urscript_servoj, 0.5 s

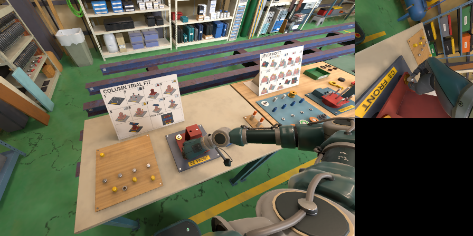R joints 51 75 -91 115 99 -21 -91, 402 -184 924, 47 7 -88, -14 99 0, 5, tips 14 33 124, 16 62 126, 7 44 65, -10 43 57, -21 42 52. Torso joints 839. Base. Head -20 49. Camera 125 -32 1557, 61 -22 -76, -34 -94 0
servoj([0.8879, 1.3067, -1.5933, 2.0126, 1.7366, -0.3598, -1.5848])
rq_move(242)
set_thumb([0.014, 0.033, 0.124])
set_index([0.016, 0.062, 0.126])
set_middle([0.007, 0.044, 0.065])
set_ring([-0.010, 0.043, 0.057])
set_little([-0.021, 0.042, 0.052])
set_torso([0.839])
set_base([0.000, 0.000, 0.0000])
set_head([-0.3492, 0.8587])

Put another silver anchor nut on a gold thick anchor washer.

servoj([0.6291, 1.3059, -1.3694, 2.1298, 0.7243, -0.3483, -0.4327])
rq_move(255)
set_thumb([0.017, 0.044, 0.122])
set_index([0.017, 0.051, 0.123])
set_middle([0.007, 0.045, 0.063])
set_base([0.000, 0.000, -0.0005])
